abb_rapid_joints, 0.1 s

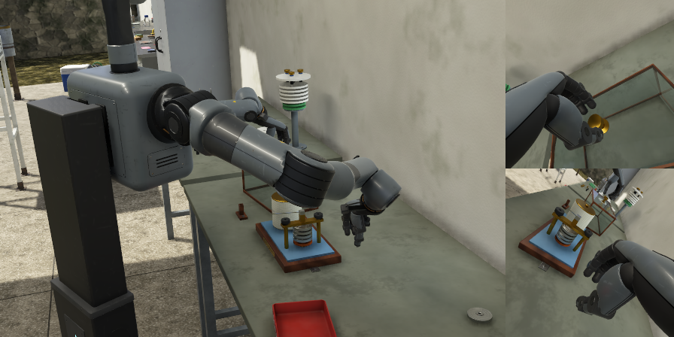R joints 5 76 -25 107 109 -42 -56, 482 -316 132, 6 14 -99, 51 85 15, 34, tips 17 21 123, 26 72 124, 6 72 124, -13 40 67. L joints 48 43 -50 74 45 -53 34, 734 228 191, 0 -1 -100, -99 12 0, 34, tips 17 -21 124, 26 -72 125, 6 -72 125, -14 -67 121. Torso joints 832. Base. Camera -629 -1216 837, 61 71 -34, 74 -67 -6
T_ROB_R: MoveAbsJ [4.6,75.9,-25.5,106.5,108.6,-42.0,-56.4], vmax, fine, tool0;
T_ROB_R: g_MoveTo 34.3;
T_ROB_R: Set_thumb [17.0,21.2,123.2];
T_ROB_R: Set_index [25.8,71.9,124.4];
T_ROB_R: Set_middle [5.6,72.1,124.2];
T_ROB_R: Set_ring [-13.1,40.4,67.2];
T_ROB_L: MoveAbsJ [48.1,43.2,-49.7,74.2,44.5,-52.7,33.5], vmax, fine, tool0;
T_ROB_L: g_MoveTo 34.1;
T_ROB_L: Set_thumb [16.6,-21.0,123.7];
T_ROB_L: Set_index [25.8,-71.5,125.0];
T_ROB_L: Set_middle [5.6,-71.7,124.9];
T_ROB_L: Set_ring [-14.3,-66.7,121.2];
Set_torso [832.1];
Set_base [0.0,0.0,0.0];

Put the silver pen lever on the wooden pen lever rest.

T_ROB_R: MoveAbsJ [4.6,75.9,-25.5,106.5,108.7,-42.0,-56.5], vmax, fine, tool0;
T_ROB_R: g_MoveTo 34.4;
T_ROB_R: Set_thumb [17.1,21.1,123.2];
T_ROB_R: Set_index [25.6,72.2,124.5];
T_ROB_R: Set_middle [5.6,72.2,124.2];
T_ROB_R: Set_ring [-13.1,40.4,67.3];
T_ROB_L: MoveAbsJ [47.7,45.1,-50.2,79.9,44.9,-54.5,34.5], vmax, fine, tool0;
T_ROB_L: g_MoveTo 41.9;
T_ROB_L: Set_thumb [16.6,-16.8,123.7];
T_ROB_L: Set_index [26.2,-76.0,125.0];
T_ROB_L: Set_middle [5.6,-75.9,124.9];
T_ROB_L: Set_ring [-14.7,-74.9,121.1];
